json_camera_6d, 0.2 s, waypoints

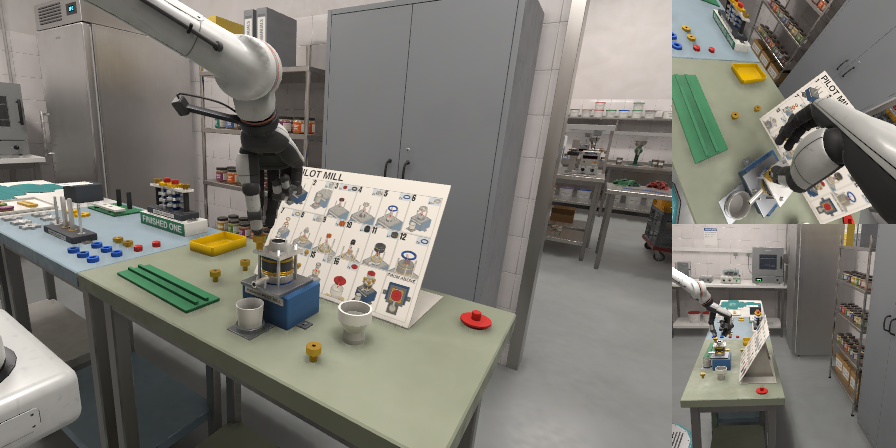R -148 -8 753, -4 97 22, 8 -22 97, 39, tips 18 33 177, 34 93 178, 9 94 178, -14 57 93, -30 56 84. Base. Camera 371, 5 -97 -25
{"arm": {"position": [-0.148, -0.008, 0.753], "rotation": [-0.996, -0.053, 0.069, 0.079, -0.218, 0.973], "gripper": 0.039, "thumb": [0.018, 0.033, 0.177], "index": [0.034, 0.093, 0.178], "middle": [0.009, 0.094, 0.178], "ring": [-0.014, 0.057, 0.093], "little": [-0.030, 0.056, 0.084]}, "base": [0.000, 0.000, 0.000]}

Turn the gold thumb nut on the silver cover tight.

{"arm": {"position": [-0.146, -0.005, 0.764], "rotation": [-0.996, -0.064, 0.063, 0.077, -0.244, 0.967], "gripper": 0.043, "thumb": [0.026, 0.029, 0.179], "index": [0.034, 0.093, 0.178], "middle": [0.009, 0.094, 0.178], "ring": [-0.014, 0.057, 0.093], "little": [-0.030, 0.056, 0.084]}, "base": [0.000, 0.000, 0.000]}
